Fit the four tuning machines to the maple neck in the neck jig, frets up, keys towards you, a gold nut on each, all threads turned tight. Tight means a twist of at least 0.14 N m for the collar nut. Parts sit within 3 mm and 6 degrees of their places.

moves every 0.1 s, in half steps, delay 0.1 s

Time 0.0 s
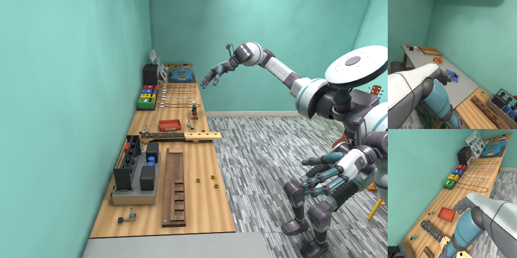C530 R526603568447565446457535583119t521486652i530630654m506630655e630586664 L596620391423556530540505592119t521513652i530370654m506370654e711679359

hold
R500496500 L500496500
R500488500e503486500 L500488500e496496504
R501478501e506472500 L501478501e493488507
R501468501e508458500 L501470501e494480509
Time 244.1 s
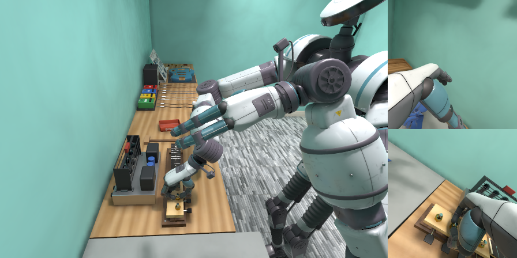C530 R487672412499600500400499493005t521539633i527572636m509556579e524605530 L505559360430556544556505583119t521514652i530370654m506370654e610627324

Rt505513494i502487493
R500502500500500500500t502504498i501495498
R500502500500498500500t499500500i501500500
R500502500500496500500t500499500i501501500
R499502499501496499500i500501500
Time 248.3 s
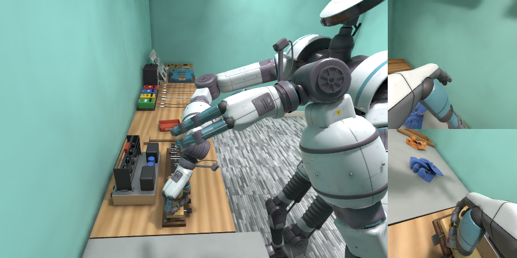C530 R488672400499600500428499430003t524539633i531572636m509554583e521598532 L505559360430556544556505583119t521514652i530370654m506370654e610627324

R501502499500506500500m500501497
R501502499500518500500e501506493
R501502499500526500500
R500502500500528500500
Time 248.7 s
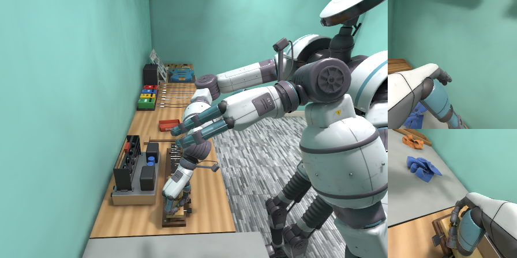C530 R488672400499600500424499435004t523539633i532572636m509555580e521598531 L505559360430556544556505583119t521514652i530370654m506370654e610627324

R500502500500528500500
R500502500500528500500
R501502499503528500500e502510477
R501502499503528500500t504517492i499484490m500501499
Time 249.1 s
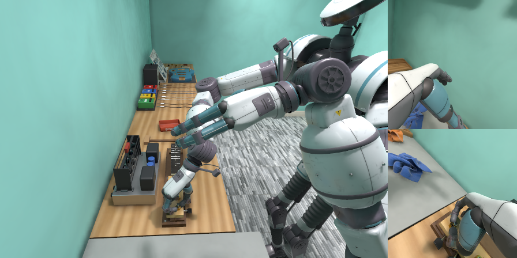C530 R488672400499600499412499452004t524539633i532572636m509555579e522602529 L505559360430556544556505583119t521514652i530370654m506370654e610627324

R500502500500528500500
R500502500500528500500
R500502500501528501500e501508473
R500502500503530500500
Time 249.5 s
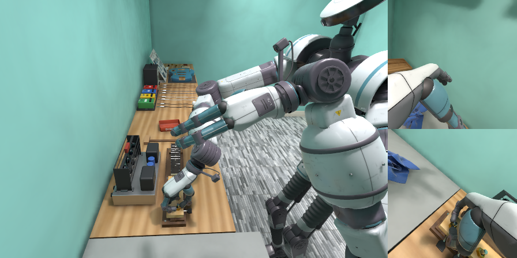C530 R488672400499600499404499471004t524539633i531572636m509556579e523605524 L505559360430556544556505583119t521514652i530370654m506370654e610627324

R501502499501530499500
R501502499500528500500
R500502500501522501500
Rt505517492
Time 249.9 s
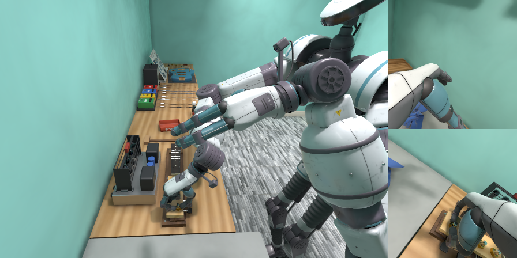C530 R488672400499600500400499492004t524539633i531572636m509556578e524607519 L505559360430556544556505583119t521514652i530370654m506370654e610627324

hold
hold
R500502500500510500500
R501502499500522500500e502506477
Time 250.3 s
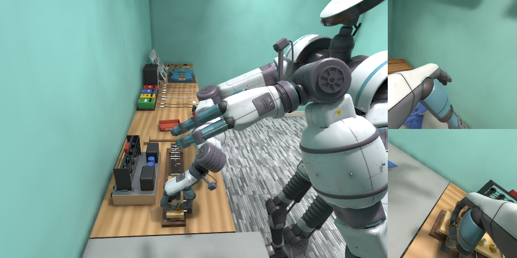C530 R488672400499600500400499496004t525539633i531572636m509556578e524608517 L505559360430556544556505583119t521514652i530370654m506370654e610627324

R501502499501526499500
R501502499501526499500
R501502499500526500500
R501502499501526501500
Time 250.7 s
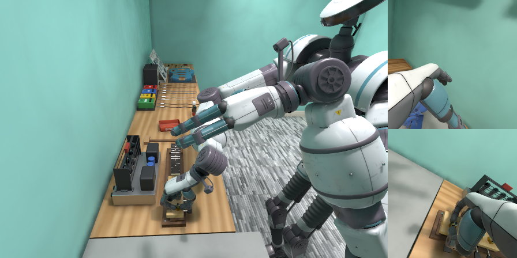C530 R489672401500600500401500513004t525539633i531572636m509556578e525610513 L505559360430556544556505583119t521514652i530370654m506370654e610627324

R500502497501526501500
R500502497501526499500e505506469
R500502497501528499500
R500502497500528500500
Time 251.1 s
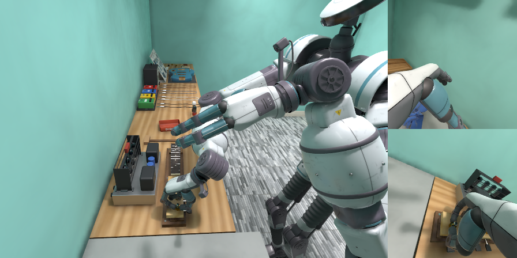C530 R489672401500600500405500532004t525539633i531572636m509556578e526612507 L505559360430556544556505583119t521514652i530370654m506370654e610627324

R501502499501526501500
R500502497501524501500
R499502499501516499500
hold
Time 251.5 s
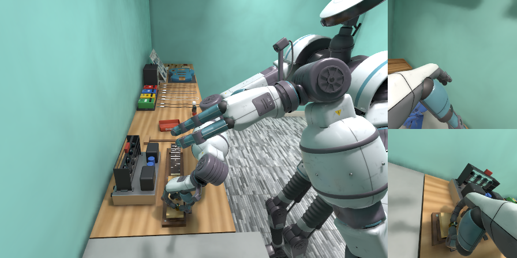C530 R489672401499600500413499550004t525539633i531572636m509556578e528615501 L505559360430556544556505583119t521514652i530370654m506370654e610627324

Rt505517492
hold
Rt504513495i499486492
R500502497500498500500t501504499i499495498
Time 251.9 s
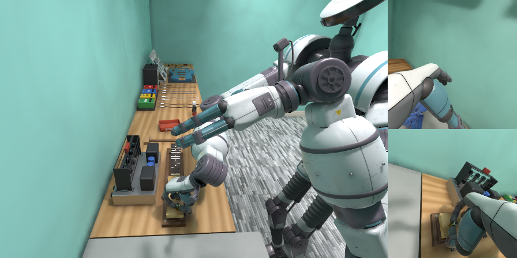C530 R489672401500600501415500552004t526539633i531572636m509556578e529615500 L505559360430556544556505583119t521514652i530370654m506370654e610627324

R499500499500496500500t499500500i501500500
R499502499500494500500t500499500i502500500
R499502499500490500500i501501500
R499502499500466500500t500499499e486480534
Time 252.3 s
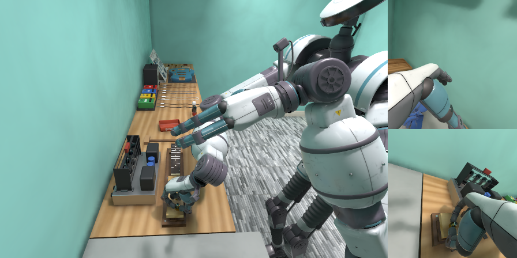C530 R489672400500600500413500550006t525538633i531573636m509556578e528615501 L505559360430556544556505583119t521514652i530370654m506370654e610627324

R499500499500438500500t500497499i500503499
R499500501500426500500t500493501i499509499m500499504
R501500501499428499500t499495500i497509499m500498509e483470575
R515498493496454499500t499499500i496505500m500498509
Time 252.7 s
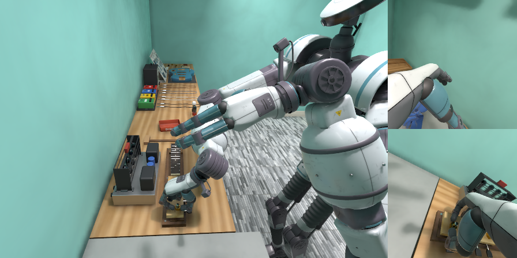C530 R489672400499600502401499514012t525534633i531577635m509556579e525610511 L505559360430556544556505583119t521514652i530370654m506370654e610627324

R528498485t499502500i496501500m500500508
R520504494499498499500t500503500m500500506
R500500511i499498500
R498500526
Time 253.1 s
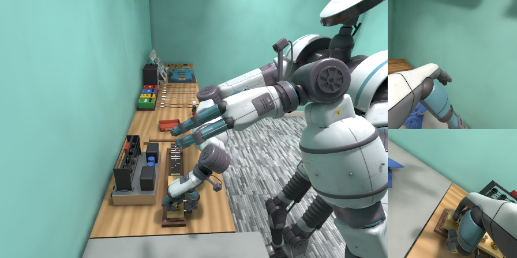C530 R492672399499600500400499494015t524533633i526585636m509554590e524608516 L505559360430556544556505583119t521514652i530370654m506370654e610627324

R499500530i500496499
R479502519e496492513
R456502502500500500500i500495499e494486497
R467500485m500500501
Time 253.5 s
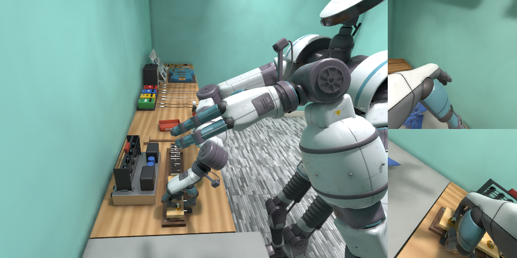C530 R490672403500600500400500494013t524535633i526582635m509554592e524607520 L505559360430556544556505583119t521514652i530370654m506370654e610627324

R494500475i500501500
R499502472
R495500473
R518500487t501502499
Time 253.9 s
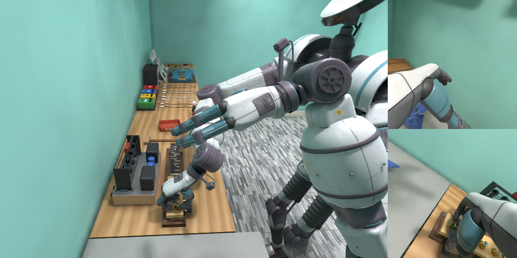C530 R487672399500600500400500493014t523533634i526581635m509554593e524607516 L505559360430556544556505583119t521514652i530370654m506370654e610627324

R542502502e501506504
R531502516t500501500
R510506524
R501504528
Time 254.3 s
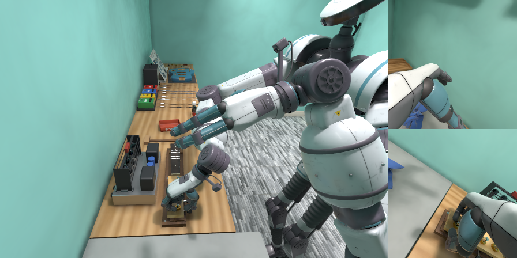C530 R492672398499600500400499493013t524535633i526582635m509554593e524607516 L505559360430556544556505583119t521514652i530370654m506370654e610627324

R501504531i499497500
R479502519
R456500502i500496500e494490497
R469500486i500498500e495490485
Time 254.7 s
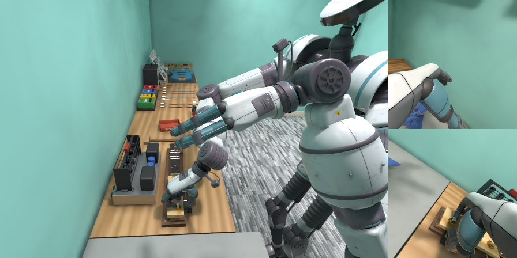C530 R490672403499600500400499493012t524535633i526582635m509554593e524608521 L505559360430556544556505583119t521514652i530370654m506370654e610627324

R495500476i500500499e500498477
R499500469i500501500e499500472
R497500469t505502499
R518502481
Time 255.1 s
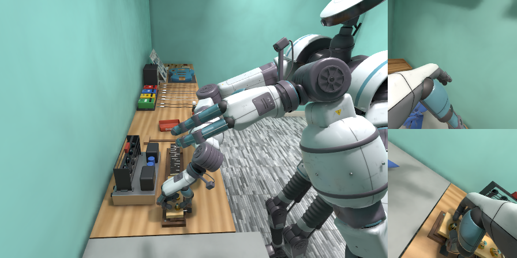C530 R487672400500600500400500493014t520533634i526581635m509554593e524607517 L505559360430556544556505583119t521514652i530370654m506370654e610627324

R541502501t503503498
R533502515t501501500
R512504522t499500500
R502502527e499496524
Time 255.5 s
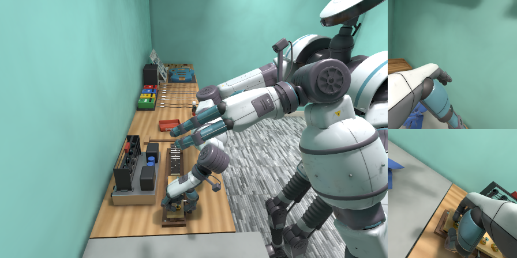C530 R492672398499600500400499493013t526535633i526582636m509554593e524608516 L505559360430556544556505583119t521514652i530370654m506370654e610627324

R502504527i500497499e498494526
R479504516e497494514
R456502502i500496498e497492497
R467500488
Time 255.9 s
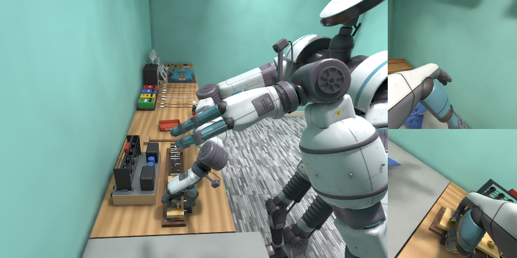C530 R490672403499600500400499493013t524535633i526582635m509554593e524607520 L505559360430556544556505583119t521514652i530370654m506370654e610627324

R495500476i499500500
R501502470i500501501
R494500469t505503499
R498502487t505503499
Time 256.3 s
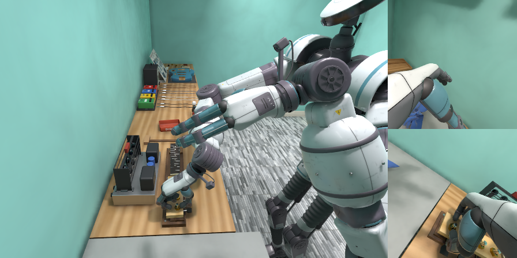C530 R487672400500600500400500493014t520533634i526581635m509554593e524607517 L505559361430556544556505583119t521514652i530370654m506370654e610627324

R507504510t503504499
R512502520
R510500515t500502499
R506500508
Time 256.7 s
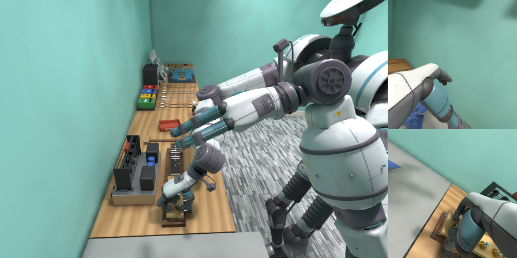C530 R488672399499600500400499494012t526535633i526581635m509554593e524607517 L505559360430556544556505583119t521514652i530370654m506370654e610627324

Rt499501499
Rt499500500
Rt498500500
R500500500500498500500t498499501i500499500
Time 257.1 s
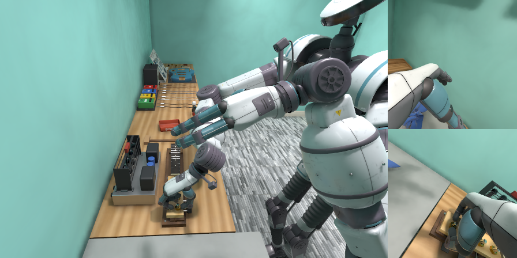C530 R488672400499600500400499494011t526536632i526581635m509554593e524608518 L505559360430556544556505583119t521514652i530370654m506370654e610627324

R500500500500482500500t499501500i500498499m500500499e495488514
R500500500500464500500t500504499i501495498m500500496
R499500499499446499500t500501500i500499500m500501500e491472547
R499500499499434499500i500501501m500500501
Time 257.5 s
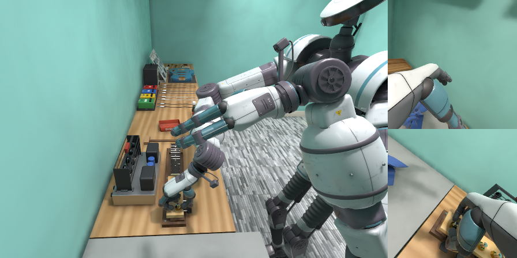C530 R488672400499600501402499481010t524536633i526579634m509554592e523606521 L505559360430556544556505583119t521514652i530370654m506370654e610627324

R497498500497438500500t500499501
R497500500497452500500
R499500499499474499500e495482517
hold
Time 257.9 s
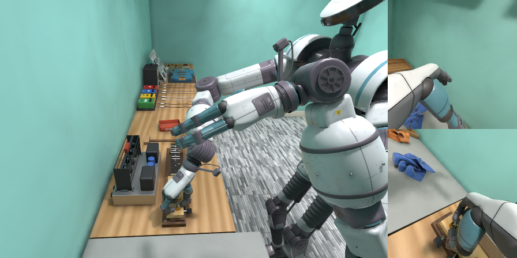C530 R488672400498600501419499442010t524536633i526580635m509554593e522600530 L505559360430556544556505583119t521514652i530370654m506370654e610627324

R501500499499498499500
hold
hold
Rt500503499i500499500
